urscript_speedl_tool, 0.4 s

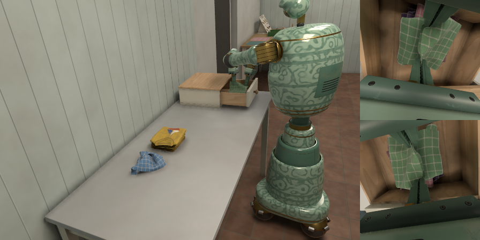R 421 660 1878, -27 96 -10, 43 21 88, 2. L 342 661 1919, -1 98 -21, -45 -19 -87, 3. Base. Camera 1558, -4 43 90, 100 9 0

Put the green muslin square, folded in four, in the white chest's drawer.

speedl(in_tool([0.002, 0.021, -0.002, 0.00, 0.00, 0.00]), a=5) # right
rq_move(255) # right
speedl(in_tool([0.002, -0.015, -0.001, -0.02, 0.01, 0.00]), a=5) # left
rq_move(255) # left
set_base([0.000, 0.000, 0.000])
